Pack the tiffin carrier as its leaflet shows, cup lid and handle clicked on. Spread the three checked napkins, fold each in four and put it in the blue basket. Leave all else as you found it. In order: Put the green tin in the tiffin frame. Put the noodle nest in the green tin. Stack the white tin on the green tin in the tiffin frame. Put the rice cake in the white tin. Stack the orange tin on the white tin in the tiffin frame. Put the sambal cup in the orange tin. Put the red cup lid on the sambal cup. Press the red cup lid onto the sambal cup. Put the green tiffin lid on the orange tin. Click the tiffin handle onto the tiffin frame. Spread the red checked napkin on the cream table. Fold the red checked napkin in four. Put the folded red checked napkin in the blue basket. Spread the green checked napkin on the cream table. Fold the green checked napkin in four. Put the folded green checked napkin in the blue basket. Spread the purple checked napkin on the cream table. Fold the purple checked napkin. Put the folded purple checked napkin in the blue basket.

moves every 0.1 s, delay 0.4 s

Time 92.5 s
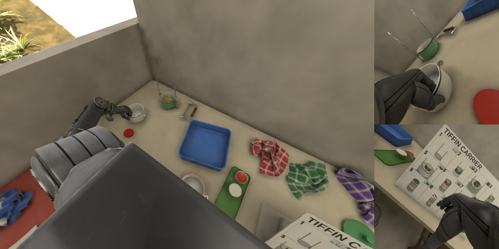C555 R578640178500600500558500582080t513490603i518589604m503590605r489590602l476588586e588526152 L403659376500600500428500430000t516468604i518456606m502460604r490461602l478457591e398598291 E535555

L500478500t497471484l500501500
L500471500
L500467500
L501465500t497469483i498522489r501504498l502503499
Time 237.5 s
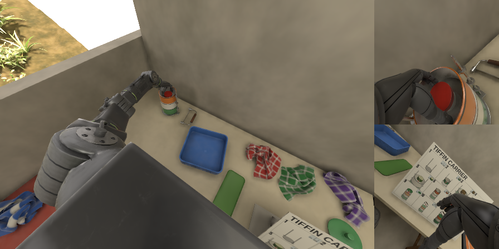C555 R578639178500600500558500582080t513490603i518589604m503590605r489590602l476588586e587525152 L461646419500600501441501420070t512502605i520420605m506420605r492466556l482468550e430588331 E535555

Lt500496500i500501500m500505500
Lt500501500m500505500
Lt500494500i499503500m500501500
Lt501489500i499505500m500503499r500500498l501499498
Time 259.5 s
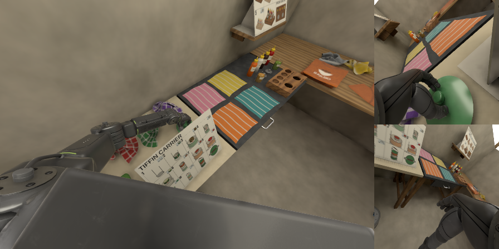C558 R593638219500600500518500598080t513490603i518589604m503590605r489590602l476588586e613525199 L492678362500600500427500432038t513486604i520436605m506435605r492466556l482467550e424602302 E510558

Li500505500m500505500
Lt500496500i500505500m500505500
Lt500496500i500505500m500505500
Lt500496500i500505500m500505500
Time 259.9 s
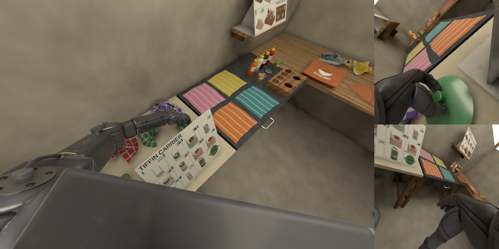C558 R593638219500600500518500598080t513490603i518589604m503590605r489590602l476588586e613525199 L492678362500600500427500432028t512482604i520442605m506441605r492466556l482467550e424602302 E510558

Lt500501500i500505500m500501500
Lt501494499i499502499m500502499
Lt502485496i499505498m499506497r500500498l500500498
Lt503476492i498508496m499510495l501500498
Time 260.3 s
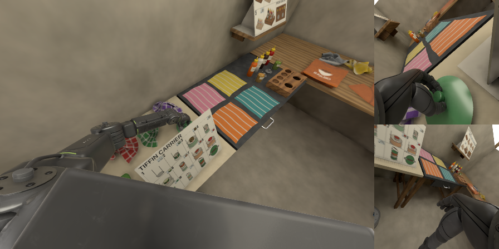C558 R593638219500600500518500598080t513490603i518589604m503590605r489590602l476588586e613525199 L492678362500600500427500432020t512479605i520447606m506446606r492466556l482467550e424602302 E510558

Lt502476491i498511496r500500497
Lt502477492i498512496m500512495l501499498
Lr500500498
Lr500500498l500500498
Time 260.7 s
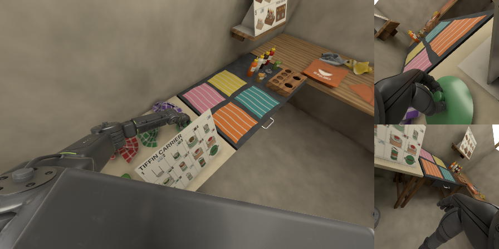C558 R593638219500600500518500598080t513490603i518589604m503590605r489590602l476588586e613525199 L492678362500600500427500432017t513477604i520448605m505447605r492466554l482467549e424602302 E510558

Li498511496r500500498l500500498
hold
Lr500500498l500500498
hold
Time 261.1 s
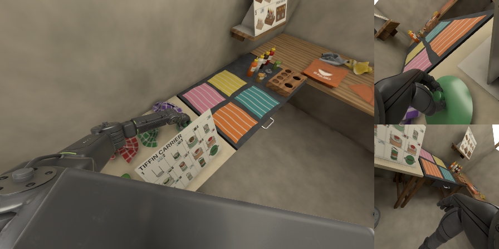C558 R593638219500600500518500598080t513490603i518589604m503590605r489590602l476588586e613525199 L492678362500600500427500432016t513477604i520449605m506447605r492466552l483466547e424602302 E510558

L499498499
L499492499r500499498l500499499
L498484499
L494474500
L489467500
L481464500e472482503
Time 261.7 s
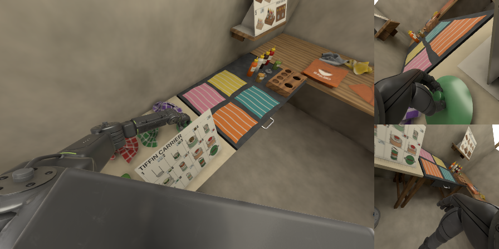C558 R593638219500600500518500598080t513490603i518589604m503590605r489590602l476588586e613525199 L492677362500600500427500432016t513477604i520449605m506447605r492466549l482466544e424601302 E510558

L474464499
L470465499t501477492r499499499l500499499
L469466499
L469467499
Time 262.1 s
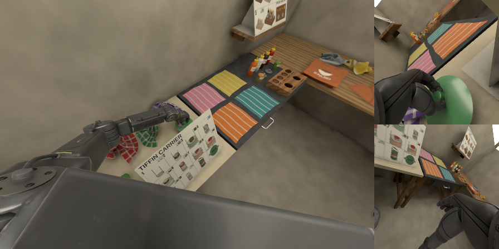C558 R593639219500600500518500598080t513490603i518589604m503590605r489590602l476588586e613525199 L489668363500600501427501431016t513477604i520449605m506447605r492465548l482466543e417598303 E510558

L468469498499499500500
L466471495499497500500
L465472493500495500500
L463473491500495500500
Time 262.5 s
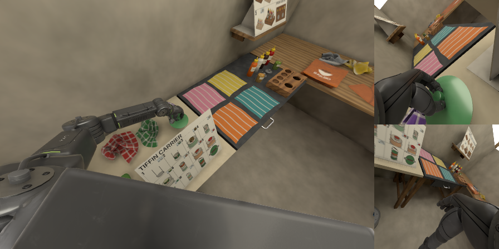C558 R593639219500600500518500598080t513490603i518589604m503590605r489590602l476588586e613525199 L480656363500600501427501432016t512477604i520449605m506447605r491465547l482465543e406591302 E510558

L463474490500494500500
L463474490499494500500
L463475490499494500500
L463475490499494500500
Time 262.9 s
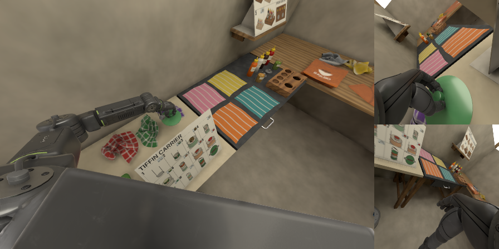C558 R593639219500600500518500598080t513490603i518589604m503590605r489590602l476588586e613525199 L468647361500600501430500428016t512477604i520449605m506447605r491465547l482465543e396585298 E510558

L464475490500495500500
L464475490500495500500
L464475490500494500500
L463475490500494500500
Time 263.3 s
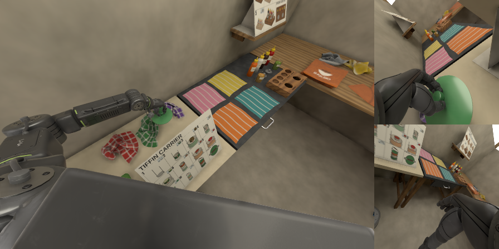C558 R593639219500600500518500598080t513490603i518589604m503590605r489590602l476588586e613525199 L456639358500600500435500424016t512477604i520449605m506447605r491465547l482465543e386578292 E510558

L463475490500494500500
L464474490499494500500
L465475491499494500500
L470478492
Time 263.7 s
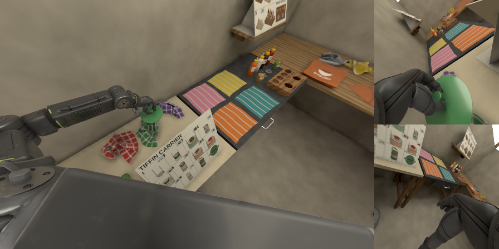C558 R593639219500600500518500598080t513490603i518589604m503590605r489590602l476588586e613525199 L444631355500600500441500420016t512477604i520449605m506447605r491465547l482465543e378570285 E510558

L476483494500497500500
L485489496
Lt503477492r500499500
hold
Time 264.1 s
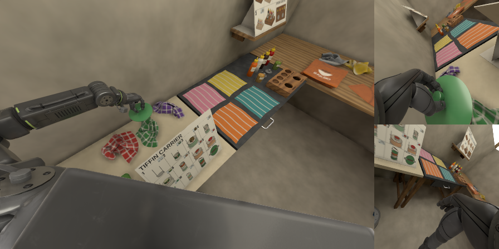C558 R593639219500600500518500598080t513490603i518589604m503590605r489590602l476588586e613525199 L432622352500600500446500416016t512477604i520449605m506447605r491465547l482465543e373561277 E510558

hold
hold
hold
L501500499
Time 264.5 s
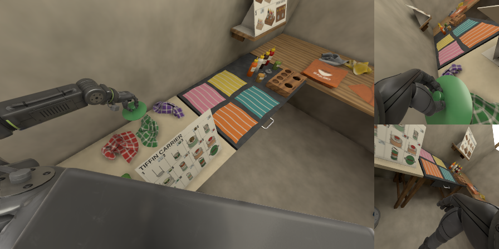C558 R593639219500600500518500598080t513490603i518589604m503590605r489590602l476588586e613525199 L429620351500600500447500415016t512477604i520449605m506447605r491464547l482465543e372558275 E510558

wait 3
B500500501
B497504507
B493511520
L498499498500499500500 B488518534
B483525547
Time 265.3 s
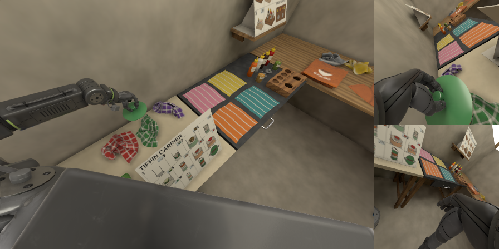C558 R593639219500600500518500598080t513490603i518589604m503590605r489590602l476588586e613525199 L429620351500600500447500415016t512477604i520449605m506447605r491464547l482465543e372558275 E510558

B478531558
B475535567
B472537572
B471538575
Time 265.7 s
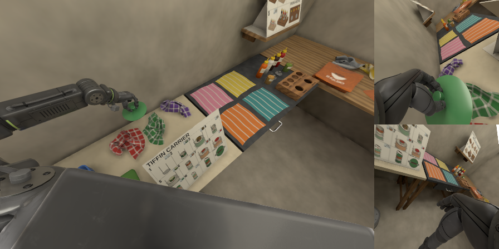C558 R592639219500600500518500598080t513490603i518589604m503590605r489590602l476588586e612525199 L428620351500600500448499415016t513477604i520449605m506447605r491464547l482465543e370558274 E510558

B471539575
B473537573
B475534566
B479529558
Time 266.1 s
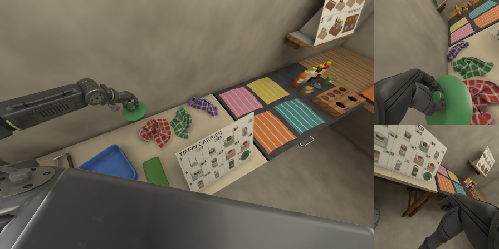C558 R593638219500600500518500598080t513490603i518589604m503590605r489590602l476588586e614525199 L429620351500600500448500415016t513477604i520449605m506447605r491464547l482465543e372558274 E510558

B483524547
B488518534
B493511519
hold
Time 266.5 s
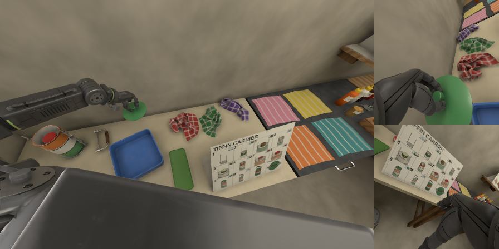C558 R594638219500600500518500598080t513490603i518589604m503590605r489590602l476588586e615525199 L429620351500600500448500415016t513477604i520449605m506447605r491464547l482465543e373558275 E510558

hold
hold
hold
hold
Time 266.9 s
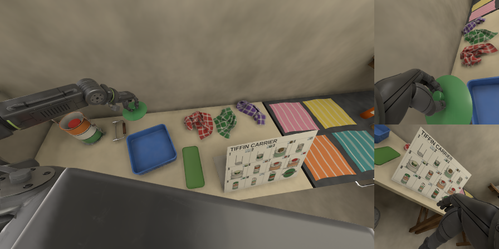C558 R594638219500600500518500598080t513490603i518589604m503590605r489590602l476588586e615525200 L430620351500600500448500415016t513477604i520449605m506447605r491464547l482465543e373558275 E510558

hold
E505500
E526498
E558495
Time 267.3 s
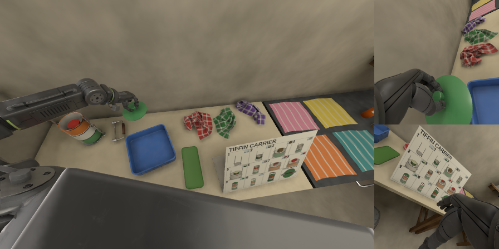C558 R593639219500600500518500598080t513490603i518589604m503590605r489590602l476588586e613525199 L429620351500600500448500415016t513477604i520449605m506447605r491464547l482465543e371558275 E510558

E589492
E608491
E607491
E585493
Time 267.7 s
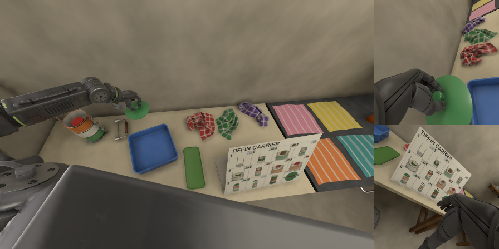C557 R592639210500600500526500596080t513490603i518589604m503590605r489590602l476588586e610525189 L440620356500600500440500420016t513477604i520449605m506447605r491464547l482465543e376558286 E515558

E552496
hold
hold
hold
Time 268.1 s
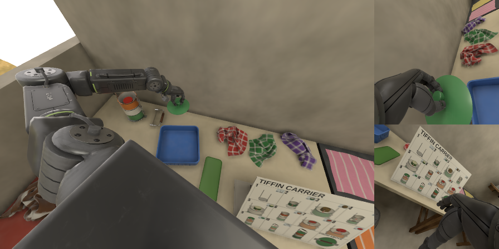C555 R572639171500600500565500576080t513490603i518589604m503590605r489590602l476588586e580525144 L496621368500600500412500452016t513477604i520449605m506447605r491464547l482465543e408559330 E540555

hold
hold
hold
L493499503500499500500
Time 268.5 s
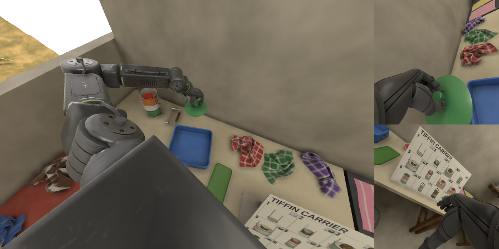C555 R566639165500600500571500570080t513490603i518589604m503590605r489590602l476588586e571525137 L508621367500600500408500460016t513477604i520449605m506447605r491464547l482465543e417559337 E545555

L486498506500498500500
L475497512500496501500
L467496515499495501500
L461496518499494502500
L459496519499494502500
L459496520499494502500
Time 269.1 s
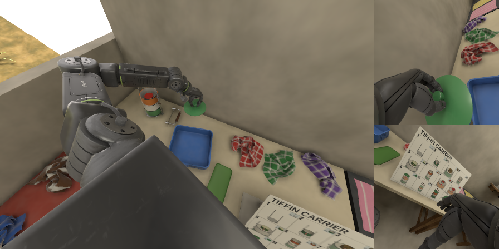C555 R566639165500600500571500570080t513490603i518589604m503590605r489590602l476588586e571525137 L504620369500600500409499458016t513477604i520449605m506447605r491464547l482465543e415557336 E545555

L459496520499493502500
L460496520500493502500
L460496520500493502500
L460495520500494502500
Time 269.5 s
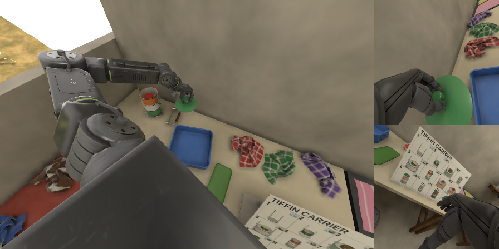C555 R567639165500600500571500570080t513490603i518589604m503590605r489590602l476588586e571525137 L489619376498600498413497451016t513477604i520449605m506447605r491464547l482465543e410550332 E545555

L459495519499494502500
L459495520499494502500
L459496520499494502500
L460496520500494502500
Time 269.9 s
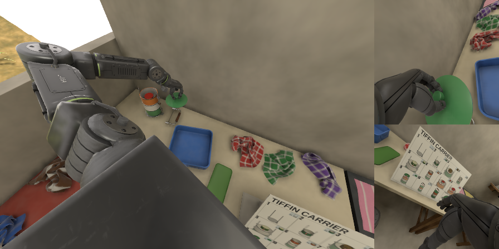C555 R567639165500600500571500570080t513490603i518589604m503590605r489590602l476588586e571525137 L478618382496600497416495445016t513477604i520449605m506447605r491464547l482465543e406544329 E545555

L460496520500493501500
L461497521500493501500
L462498522499492501500
L464500526500492501500
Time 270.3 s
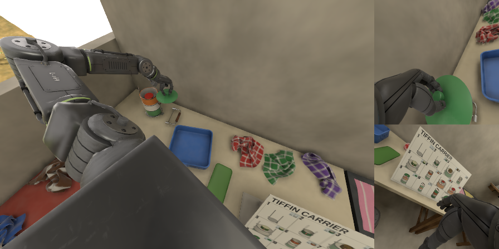C555 R567639165500600500571500570080t513490603i518589604m503590605r489590602l476588586e572525137 L464617389494600496420493440016t513477604i520449605m506447605r491464547l482465543e404541326 E545555

L466501528500491501500
L467503530500491501500
L467503530500491501500
L468503530501491500500
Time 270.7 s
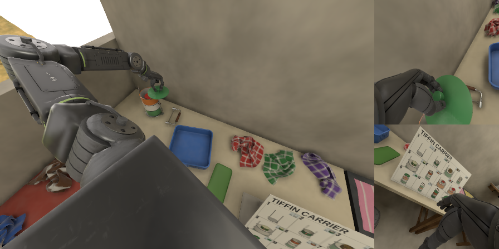C555 R567639165500600500571500570080t513490603i518589604m503590605r489590602l476588586e572525137 L450617398494600494427492432016t513477604i520449605m506447605r491464547l482465543e404541325 E545555

L468503529501491500500
L473502525501492500500
L479502519500494501500
L487501512t504477492
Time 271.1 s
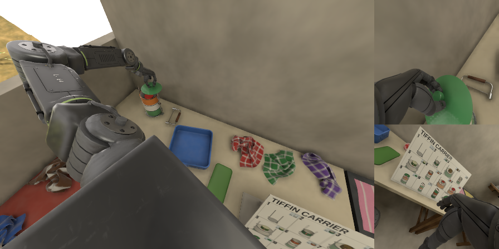C555 R567639165500600500571500570080t513490603i518589604m503590605r489590602l476588586e572525137 L440618407494600494433491426016t513477604i520449605m506447605r491464547l482465543e406545328 E545555

L494500505
hold
hold
hold
